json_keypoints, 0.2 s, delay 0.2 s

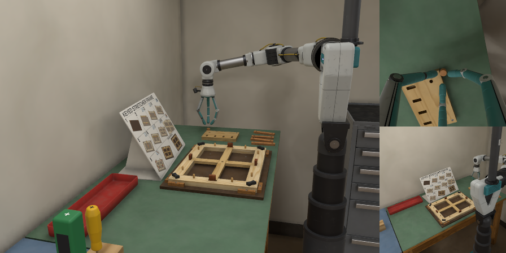R 590 -443 62, 0 0 -100, -74 -67 0, 26, tips 0 -19 200, 16 9 199, -17 9 199. Base. Camera 163 1333 556, 28 -92 -27, -96 -28 -2
{"arm": {"points": [590.4, -442.8, 182.5, 607.2, -427.5, 62.5, 573.2, -457.9, 62.5], "thumb": [0.0, -19.4, 199.9], "index": [16.4, 9.5, 199.5], "middle": [-16.8, 9.4, 199.5]}, "base": [0.0, 0.0, 0.000]}

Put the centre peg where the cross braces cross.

{"arm": {"points": [589.4, -442.8, 174.5, 606.3, -427.5, 54.5, 572.3, -458.1, 54.5], "index": [16.7, 9.5, 199.5], "middle": [-16.9, 9.4, 199.4]}, "base": [0.0, -0.2, 0.000]}
